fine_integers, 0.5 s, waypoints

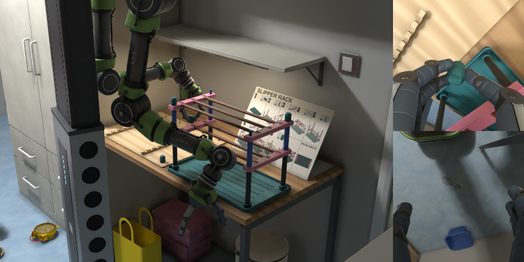R 152 -407 79, 0 0 -100, 100 0 0, 126, tips 0 -75 146, 12 74 147, -12 74 147. L 440 245 167, 1 -1 -100, 79 -61 1, 11, tips 0 14 144, 12 -15 146, -12 -14 146. Base. Camera -502 -1652 1007, 42 82 -39, 89 -45 0
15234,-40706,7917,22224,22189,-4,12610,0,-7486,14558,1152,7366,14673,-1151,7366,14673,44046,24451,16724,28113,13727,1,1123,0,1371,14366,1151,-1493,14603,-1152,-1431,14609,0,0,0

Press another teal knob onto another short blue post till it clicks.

15250,-40709,7916,22231,22196,5,12610,0,-7483,14560,1151,7360,14675,-1152,7360,14675,45957,22084,30672,27311,15362,-92,0,0,-772,13262,1152,498,13712,-1151,568,13712,-3,3,-1
